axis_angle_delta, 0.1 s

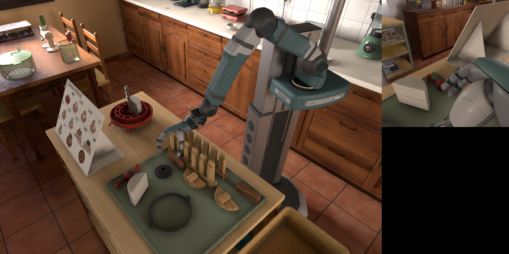R 117 -656 981, 52 -44 -73, -65 -76 0, 62, tips 15 9 125, 21 85 125, 4 85 126. Base. Camera 858 -812 1715, -74 25 -63, 34 94 -2

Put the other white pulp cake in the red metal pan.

position: -0.2 0.0 0.0; rotation: -0.17 -0.19 -0.97 0.2; gripper: 6.2; thumb: 0.0 0.0 0.0; index: 0.0 0.0 0.0; middle: 0.0 0.0 0.0
base: 1.5 0.0 1.4
